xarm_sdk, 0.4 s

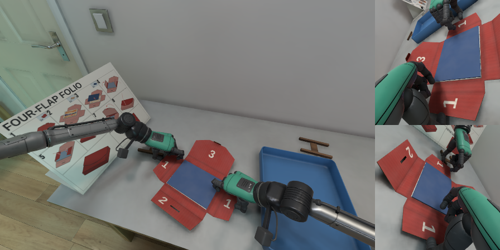R 360 -97 777, 10 13 -99, 59 79 16, 38, tips 15 9 111, 15 80 110, 6 44 74, -10 40 66, -21 39 60. L 490 102 778, 0 -17 -98, -2 98 -17, 37, tips 11 -10 111, 15 -80 110, 6 -43 74, -10 -40 66, -21 -39 59. Base. Head 4 38. Camera 133 6 1317, 72 6 -70, 7 -100 -1
right.set_servo_cartesian([360.0, -97.1, 777.1, 170.6, 0.0, 143.0])
right.set_gripper_position(339)
right.move_thumb(15.5, 8.7, 111.4)
right.move_index(15.2, 80.2, 110.2)
right.move_middle(6.3, 43.8, 74.2)
right.move_ring(-9.9, 40.3, 66.2)
right.move_little(-20.9, 39.1, 59.6)
left.set_servo_cartesian([489.8, 101.7, 778.3, -169.9, -0.2, -179.1])
left.set_gripper_position(328)
left.move_thumb(11.1, -9.7, 111.1)
left.move_index(15.3, -80.4, 110.0)
left.move_middle(6.1, -43.2, 74.0)
left.move_ring(-9.6, -40.0, 65.8)
left.move_little(-21.3, -39.2, 59.4)
base.move(0.0, 0.0, 0.0)
head.move(4.0, 38.0)

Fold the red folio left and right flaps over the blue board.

right.set_servo_cartesian([369.3, -79.6, 797.6, 169.8, -0.1, 142.9])
right.set_gripper_position(252)
right.move_thumb(17.2, 18.9, 107.1)
right.move_index(15.0, 80.1, 110.2)
right.move_middle(6.3, 43.8, 74.3)
right.move_ring(-9.9, 40.4, 66.3)
right.move_little(-21.0, 39.0, 58.7)
left.set_servo_cartesian([477.8, 82.1, 796.5, -169.5, -0.7, -179.0])
left.set_gripper_position(276)
left.move_thumb(17.1, -15.7, 108.1)
left.move_index(15.3, -79.9, 110.7)
left.move_middle(6.1, -43.2, 74.1)
left.move_ring(-9.7, -39.8, 65.2)
left.move_little(-20.6, -39.2, 59.6)
base.move(-0.2, -0.1, 0.0)
